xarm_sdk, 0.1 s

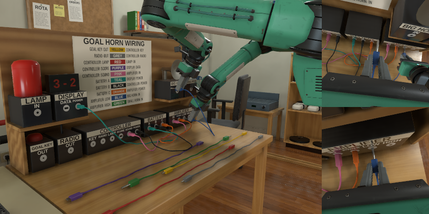R 679 -137 47, 49 -1 -87, -2 -100 0, 14. L 640 20 223, 51 0 -86, -2 -100 -1, 14. Base. Camera -57 955 359, 64 -74 -19, -76 -65 0
right.set_servo_cartesian([679.0, -137.4, 47.3, 179.9, -29.4, -1.2])
right.set_gripper_position(106)
left.set_servo_cartesian([640.2, 20.2, 223.1, -179.5, -30.5, -1.3])
left.set_gripper_position(106)
base.move(0.0, 0.0, 0.0)

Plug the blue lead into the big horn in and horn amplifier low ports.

right.set_servo_cartesian([681.8, -137.1, 47.2, 180.0, -29.5, -1.2])
right.set_gripper_position(0)
left.set_servo_cartesian([640.2, 20.1, 223.1, -179.5, -30.5, -1.3])
left.set_gripper_position(0)
